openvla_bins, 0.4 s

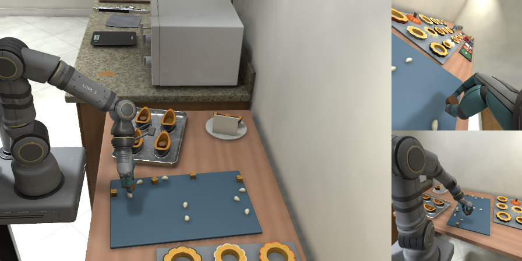R -185 159 1156, 6 82 57, -4 57 -82, 9, tips 13 23 104, 13 52 105, 6 37 56. Base. Camera 1746, 5 -82 -58

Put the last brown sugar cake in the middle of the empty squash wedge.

144 85 189 128 122 123 0 128 128 128 128 128 128 128 128 128 128 128 128
